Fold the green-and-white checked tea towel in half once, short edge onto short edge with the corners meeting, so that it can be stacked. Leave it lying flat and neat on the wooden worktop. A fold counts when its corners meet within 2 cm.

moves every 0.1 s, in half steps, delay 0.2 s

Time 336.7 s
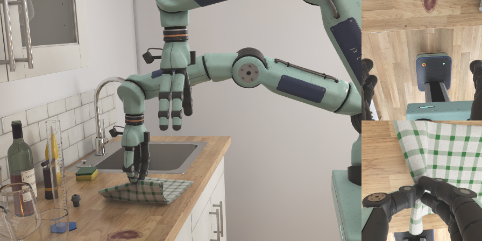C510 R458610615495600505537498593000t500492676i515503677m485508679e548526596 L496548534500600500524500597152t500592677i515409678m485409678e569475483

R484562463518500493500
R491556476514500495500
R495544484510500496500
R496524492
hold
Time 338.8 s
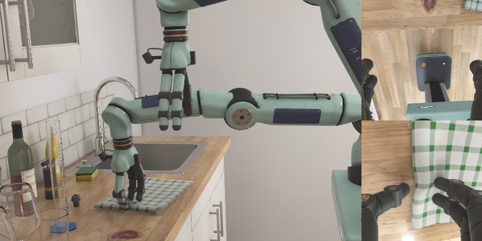C510 R454624603504599513537487592038t500469677i515529678m485529679e540555591 L496548534500600500524500597152t500592677i515409678m485409678e569475483

hold
hold
R502506502
R504518506498500500500
R504522506
R502516504
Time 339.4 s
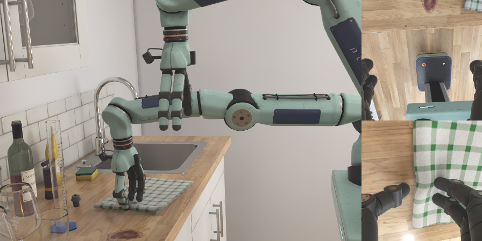C510 R454625602504599512537487592038t500469677i515529678m485529679e540556592 L496548534500600500524500597152t500592677i515409678m485409678e569475483

R500510502
hold
R500508502
hold
hold
Rt500498501
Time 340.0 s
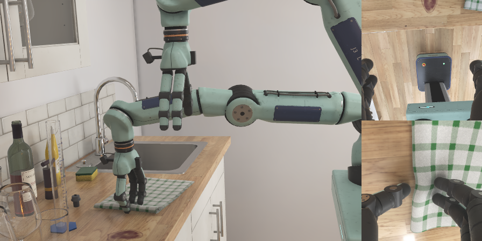C510 R454627603503599511537489592037t500470676i515529678m485529679e540553591 L497548534500600500524500597152t500592677i515409678m485409678e569475483

hold
Rt500497501
hold
Rt500502501i500496500m500495500
R502508504t500504500i500495500m500494499
R502508506i500495500
R504508508504500498500t500505500i500495500m500494500
R504506508t500505500i500495500
R504506508504500498500i500495500m500496500
R504506508506500498500t500504500i500495500m500495500
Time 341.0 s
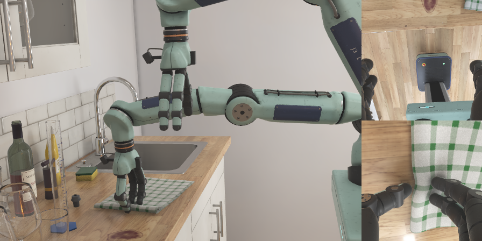C510 R454627603504599511537489592028t500473676i515524678m485523678e540552591 L496548534500600500524500597152t500592677i515409678m485409678e569475483

R504506508506500498500t500504500i500495500m500495500
R504506506506500498500t500504500i500495500m500495500
R502508506508500498500t500504500i500495500m500495500
R502508506508500496500t500504501i500495500m500495500
R504508508508500496500i500495500m500495500
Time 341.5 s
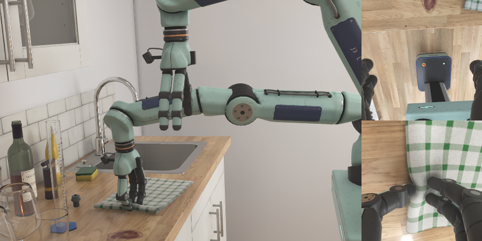C510 R455627605504599514537485592015t500479676i515517678m485517678e540552591 L496548534500600500524500597152t500592677i515409678m485409678e569475483

R504508510508500496500t500503501i500495500m500494500
R504508508510500496500t500504501i500495500m500494500
R504508506508500496500t500505500i500495500m500494500
Rt500505500i500494500m500494500
Rt500506500i500493499m500494499
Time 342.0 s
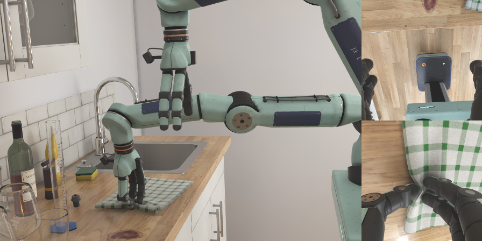C510 R455627606506598520536479591003t500484677i515510678m485510679e540559591 L497548534500600500524500597152t500592677i515409678m485409678e569475483

Rt500503499i500497498m500496498
Rt500507497i500494497m500493497
Rt500510496i500492497m500491496
Rt500511496i500491497m500490496
hold
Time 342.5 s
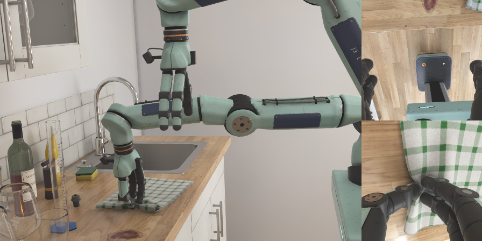C510 R456627607507597522536477590000t500487677i515507678m485507679e540560591 L496548534500600500524500597152t500592677i515409678m485409678e569475483

R500508502
hold
hold
R500490502498500502500e500468496
R500476506492500502500e508436492
R503458512488500505500e510406498
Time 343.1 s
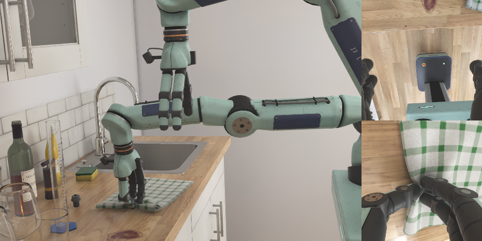C510 R456627607507597522536477590000t500487677i515506678m485507679e540561591 L496548534500600500524500597152t500592677i515409678m485409678e569475483

R507448520486500507500
R511440525482500507500
R514438537480500507500
R516452537482500507500
R509476520
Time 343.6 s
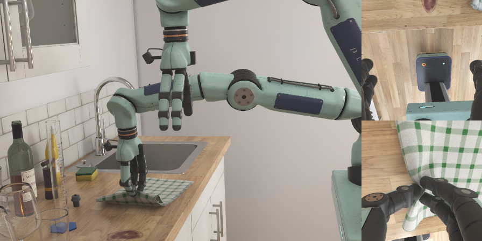C510 R457617610503599511537489592000t500488677i515506678m485506679e543539593 L496548534500600500524500597152t500592677i515409678m485409678e569475483

hold
R498500498
L500500500
hold
hold
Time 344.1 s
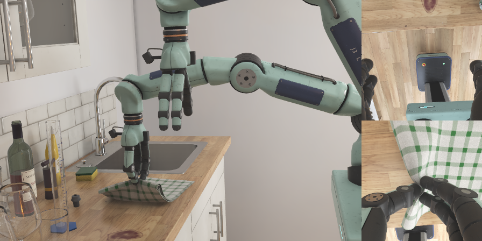C510 R459610615499600503537498593000t500488677i515506678m485506679e546530598 L496548534500600500524500597152t500592677i515409678m485409678e569475483

R502500502
hold
hold
R500500500
hold
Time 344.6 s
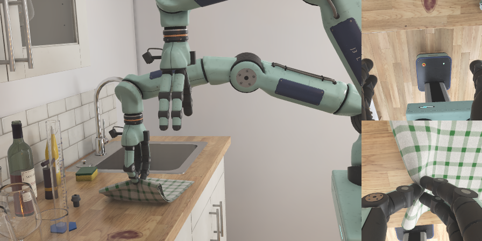C510 R459610615500600503537497593000t500488677i515506678m485506679e546530598 L496548534500600500524500597152t500592677i515409678m485409678e569475483

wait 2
R507482516490500504500
R514464537480500509500
R525452563473500511500
R534454582471500511500
R536464594471500511500
